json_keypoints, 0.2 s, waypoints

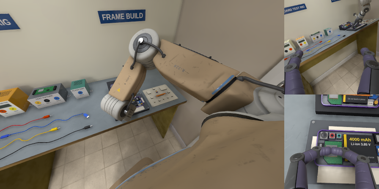R 455 -166 847, 66 -17 -73, -25 -97 0, 0, tips 0 -8 130, 0 5 131. L 171 484 980, 72 -70 -7, -69 -68 -25, 126, tips 0 75 146, 0 -74 147. Base. Head -37 45. Camera 87 -46 1331, 56 -42 -71, -60 -80 0
{"right": {"points": [375.0, -145.5, 935.0, 457.0, -156.2, 847.4, 452.0, -175.6, 847.4], "thumb": [0.0, -7.6, 129.8], "index": [0.0, 5.0, 130.7]}, "left": {"points": [84.7, 567.2, 988.0, 120.4, 434.0, 961.0, 220.7, 533.5, 998.1], "thumb": [0.0, 74.6, 146.0], "index": [0.0, -74.1, 146.5]}, "base": [0.0, 0.0, 0.000], "head": [-0.647, 0.794]}

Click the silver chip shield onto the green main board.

{"right": {"points": [375.2, -145.5, 930.4, 457.1, -156.1, 842.8, 452.1, -175.4, 842.7], "thumb": [0.0, -0.6, 125.8], "index": [0.0, -7.0, 123.2]}, "left": {"points": [84.4, 567.2, 987.9, 120.1, 434.1, 960.9, 220.4, 533.6, 998.2]}, "base": [0.1, 0.0, 0.000], "head": [-0.645, 0.794]}
